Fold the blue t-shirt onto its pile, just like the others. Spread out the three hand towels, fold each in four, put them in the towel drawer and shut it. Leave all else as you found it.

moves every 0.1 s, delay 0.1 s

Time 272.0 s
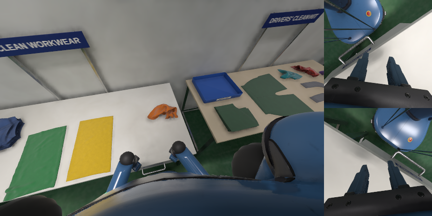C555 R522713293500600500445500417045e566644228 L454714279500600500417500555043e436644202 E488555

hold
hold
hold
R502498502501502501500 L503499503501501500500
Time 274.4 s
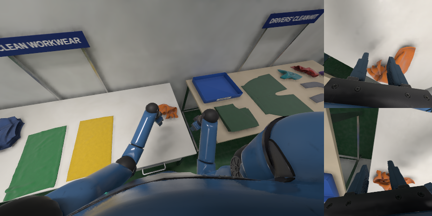C555 R557674334494598521415506447045e548650248 L494688352512598515430498571043e457641267 E488555

R517480520506505501500 L519487535503503499500
R516482518505506501500 L517487532503503499500
R514484516505506501500 L515489529503502498500
R511487514504506501500 L513491524502502498500
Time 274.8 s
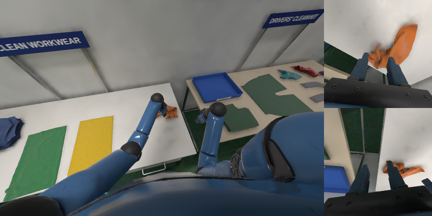C555 R565666343494595529411508455042e550650258 L502683368515597518433496574043e463632282 E488555

R509489511503506501500 L510492519502503498500
R506492508503505502500 L507494513503503498500
R504495505503505502500 L504496508503502499500
L502498503
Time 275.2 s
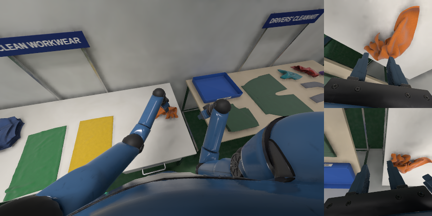C555 R568662348494594534407508463042e552649262 L506680375518596521436496576043e466626288 E488555

L501499501501501500500
hold
hold
hold
R500503500e500504500 L500503500e499504500
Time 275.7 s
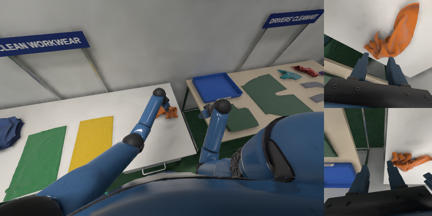C555 R568661348495593535407508465042e552649263 L506680376518596521437495577043e466626289 E488555

R500510500e500510501 L500510500e500510500
R500517500e500517500 L500517499e500517500
R500522500e500520499 L500522500e499520500
R500525500e499521497 L500525500e500521500
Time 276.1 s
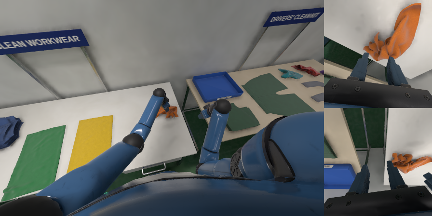C555 R569662348495593535407508465042e552649263 L507680376518596522437495577043e466626289 E488555

R500523500e499520498 L500523500e500520500
R500520499e500520499 L500521499e500520500
R500519499e500520500 L500519499e500520500
R500519500e500520501 L500519500e500520500
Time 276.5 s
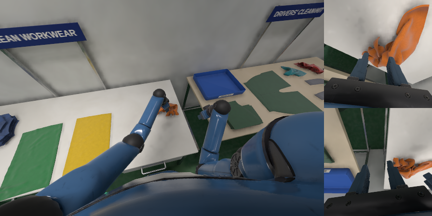C555 R568663348495593535407508465042e552651262 L507682376518596521437495577043e466627289 E488555

R500518500e500520501 L499518500e500520500
R500519500e500520501 L499519500e499520500
R500519500e500520501 L500519500e500520500
R500520500e500520500 L500520500e500520500
